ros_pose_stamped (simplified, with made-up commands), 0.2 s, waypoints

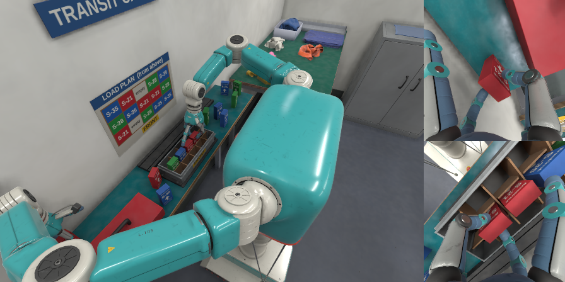R 388 -70 87, -1 17 -99, 100 0 -1, 19, tips 0 -16 123, 86 0 116, 0 16 123, -87 0 116. L 521 494 80, 0 0 -100, -97 -25 0, 33, tips 0 24 123, 94 0 111, 0 -23 123, -93 0 112. Base. Camera -2 472 744, 33 -60 -73, -88 -47 -2
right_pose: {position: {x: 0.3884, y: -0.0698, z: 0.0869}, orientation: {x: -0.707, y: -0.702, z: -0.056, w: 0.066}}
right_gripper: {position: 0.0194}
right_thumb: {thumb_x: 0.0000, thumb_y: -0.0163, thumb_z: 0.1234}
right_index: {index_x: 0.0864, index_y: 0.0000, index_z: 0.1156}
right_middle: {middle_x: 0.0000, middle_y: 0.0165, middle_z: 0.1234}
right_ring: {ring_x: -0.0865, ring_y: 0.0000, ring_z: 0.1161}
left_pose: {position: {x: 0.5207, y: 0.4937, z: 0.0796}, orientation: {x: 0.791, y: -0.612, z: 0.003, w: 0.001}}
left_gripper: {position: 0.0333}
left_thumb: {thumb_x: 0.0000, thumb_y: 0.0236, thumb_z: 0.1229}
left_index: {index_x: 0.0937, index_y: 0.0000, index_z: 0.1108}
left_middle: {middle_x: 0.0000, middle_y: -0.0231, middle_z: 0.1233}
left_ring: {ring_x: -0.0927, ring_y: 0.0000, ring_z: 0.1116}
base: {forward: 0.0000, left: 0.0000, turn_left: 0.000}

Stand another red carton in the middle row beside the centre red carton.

right_pose: {position: {x: 0.3881, y: -0.0704, z: 0.0847}, orientation: {x: -0.706, y: -0.702, z: -0.057, w: 0.066}}
right_gripper: {position: 0.0047}
right_thumb: {thumb_x: 0.0000, thumb_y: -0.0128, thumb_z: 0.1213}
right_index: {index_x: 0.0865, index_y: 0.0000, index_z: 0.1155}
right_middle: {middle_x: 0.0000, middle_y: 0.0098, middle_z: 0.1207}
right_ring: {ring_x: -0.0862, ring_y: 0.0000, ring_z: 0.1163}
left_pose: {position: {x: 0.5207, y: 0.4937, z: 0.0806}, orientation: {x: 0.791, y: -0.612, z: 0.004, w: 0.000}}
left_gripper: {position: 0.0335}
left_thumb: {thumb_x: 0.0000, thumb_y: 0.0239, thumb_z: 0.1229}
left_index: {index_x: 0.0968, index_y: 0.0000, index_z: 0.1078}
left_middle: {middle_x: 0.0000, middle_y: -0.0232, middle_z: 0.1232}
left_ring: {ring_x: -0.0962, ring_y: 0.0000, ring_z: 0.1083}
